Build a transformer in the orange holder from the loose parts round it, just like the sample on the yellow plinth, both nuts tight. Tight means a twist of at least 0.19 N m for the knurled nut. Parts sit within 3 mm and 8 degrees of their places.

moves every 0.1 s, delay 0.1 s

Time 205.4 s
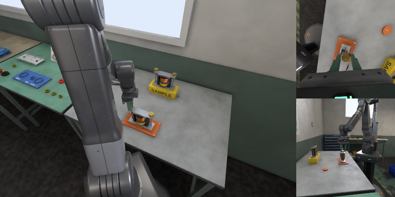C546 R477643374500600500495500600032e469510319 E473547

R500500500501448500500
R500499500501448500500
R500499499500447500500
R500500499500447500500
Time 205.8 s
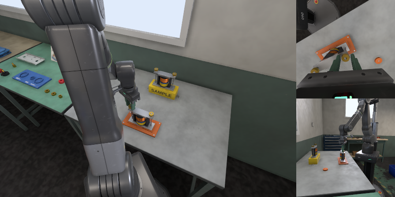C546 R477643374499600500418499557032e469510319 E473547

R500500499500447500500
R500500499500448500500
R500499499500448500500
R500499499500451500500
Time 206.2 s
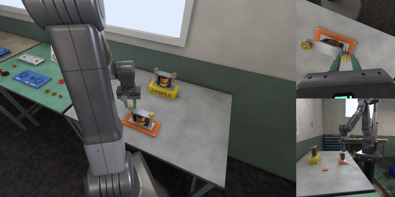C546 R477643374499600499402499481032e469510319 E473547

R499500500500469500500
R499500500
hold
R500499499500500500468
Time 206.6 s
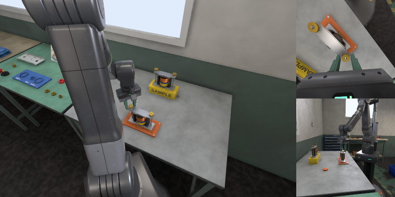C546 R477643374500600499411499455032e469510320 E473547

hold
R500500499
hold
hold
hold
